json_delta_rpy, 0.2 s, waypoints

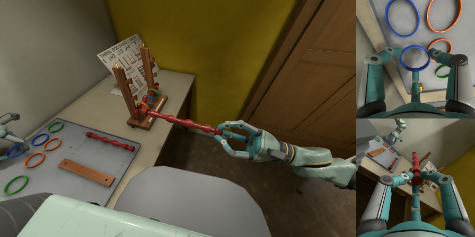R 343 -59 237, 14 99 5, 95 -15 26, 19, tips 0 -14 146, 16 10 146, -16 10 146. L 216 747 57, -2 -5 -100, 30 -95 4, 63, tips 0 38 146, 35 -20 146, -34 -20 146. Base. Head 12 48. Camera 99 18 551, 65 14 -74, 21 -98 0

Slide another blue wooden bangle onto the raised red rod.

{"right": {"position": {"x": 0.6, "y": -0.1, "z": -0.1}, "rotation": {"roll": 0.2, "pitch": 0.0, "yaw": 0.0}, "grip": 0.03, "thumb": {"thumb_x": 0.0, "thumb_y": 21.0, "thumb_z": -12.0}, "index": {"index_x": -30.9, "index_y": -15.2, "index_z": -22.0}, "middle": {"middle_x": 29.9, "middle_y": -15.1, "middle_z": -21.0}}, "left": {"position": {"x": 20.3, "y": -55.2, "z": 29.5}, "rotation": {"roll": -12.2, "pitch": 6.3, "yaw": 4.7}, "grip": 0.34, "thumb": {"thumb_x": 0.0, "thumb_y": -8.0, "thumb_z": -2.2}, "index": {"index_x": -11.3, "index_y": 6.6, "index_z": -2.8}, "middle": {"middle_x": 11.1, "middle_y": 6.2, "middle_z": -2.7}}, "base": {"forward": -0.1, "left": -0.1, "turn_left": 0.0}, "head": {"pan": -0.2, "tilt": 0.0}}
